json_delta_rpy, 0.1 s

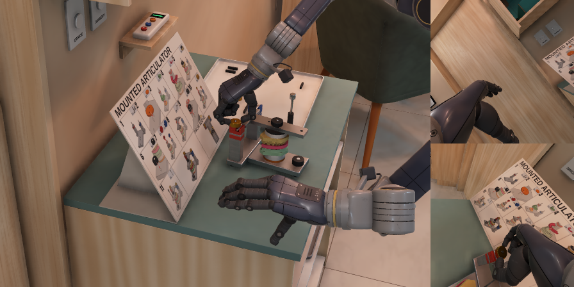R 543 -157 118, 0 0 -100, 96 28 0, 14, tips 17 25 106, 18 65 108, 6 43 74, -10 40 66, -21 39 59. L 532 386 278, 65 -17 -74, -72 19 -67, 96, tips 15 12 123, 21 -106 124, 4 -106 125, -13 -107 122, -28 -104 102. Base. Camera 618 1324 1054, -2 -83 -56, -100 0 3

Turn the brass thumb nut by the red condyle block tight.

{"right": {"rotation": {"roll": 0.0, "pitch": 0.0, "yaw": -0.2}, "grip": 0.00, "thumb": {"thumb_x": 0.5, "thumb_y": 5.0, "thumb_z": -2.4}, "index": {"index_x": 0.8, "index_y": -4.5, "index_z": -2.9}}}
